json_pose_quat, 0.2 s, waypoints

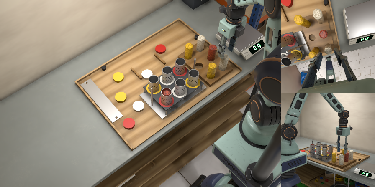R 382 -202 148, 0 0 -100, -1 -100 0, 49. Base. Camera -191 656 1286, 46 -32 -83, -62 -78 -5
{"arm": {"position": [0.382, -0.202, 0.148], "rotation": [0.000, -1.000, 0.007, 0.002], "gripper": 0.049}, "base": [0.000, 0.000, 0.000]}

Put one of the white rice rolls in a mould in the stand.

{"arm": {"position": [0.382, -0.203, 0.124], "rotation": [-0.002, -1.000, 0.007, 0.001]}}
